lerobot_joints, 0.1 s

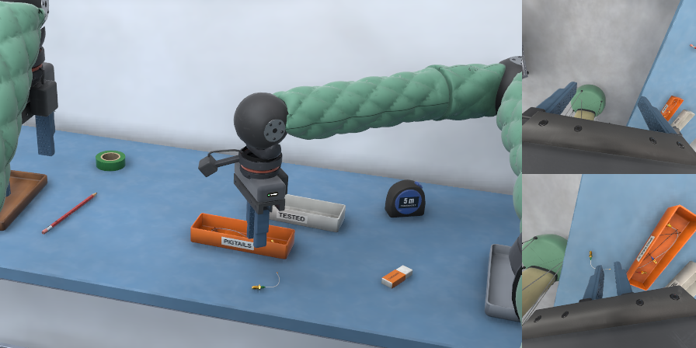R joints 111 87 -109 129 91 -91 6, 536 -481 79, 0 0 -100, 58 -81 1, 20. L joints 94 7 -65 82 90 -116 76, 767 -153 326, 0 0 -100, 0 -100 0, 110. Torso joints 543. Camera 263 739 819, 19 -87 -45, -97 -24 4
{"right_j1.pos": 111.2, "right_j2.pos": 87.3, "right_j3.pos": -109.1, "right_j4.pos": 129.5, "right_j5.pos": 91.2, "right_j6.pos": -90.9, "right_j7.pos": 6.5, "right_grip.pos": 18, "left_j1.pos": 93.6, "left_j2.pos": 7.3, "left_j3.pos": -64.8, "left_j4.pos": 82.1, "left_j5.pos": 89.8, "left_j6.pos": -115.7, "left_j7.pos": 75.5, "left_grip.pos": 100, "t1.pos": 543.3}

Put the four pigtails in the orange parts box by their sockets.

{"right_j1.pos": 109.9, "right_j2.pos": 85.6, "right_j3.pos": -108.8, "right_j4.pos": 132.1, "right_j5.pos": 91.1, "right_j6.pos": -89.8, "right_j7.pos": 19.8, "right_grip.pos": 18, "left_j1.pos": 93.6, "left_j2.pos": 7.3, "left_j3.pos": -64.8, "left_j4.pos": 82.1, "left_j5.pos": 89.8, "left_j6.pos": -115.6, "left_j7.pos": 75.5, "left_grip.pos": 100, "t1.pos": 543.3}
